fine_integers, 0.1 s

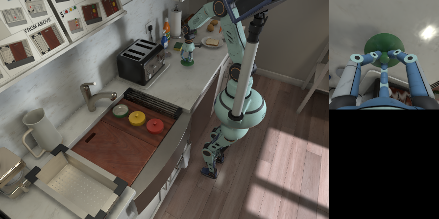R 428 -168 347, -1 0 -100, -1 100 0, 15, tips 0 -15 146, 14 9 146, -13 8 146. Base. Camera -139 1147 1299, 35 -59 -73, -87 -50 -1
42760,-16838,34678,120,-31339,20,1540,0,-1510,14556,1386,891,14571,-1335,793,14556,0,0,0

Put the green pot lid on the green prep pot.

43281,-11222,34678,117,-31333,-113,1331,0,801,13151,-1505,-994,12188,1579,-960,12254,-3,1,-1
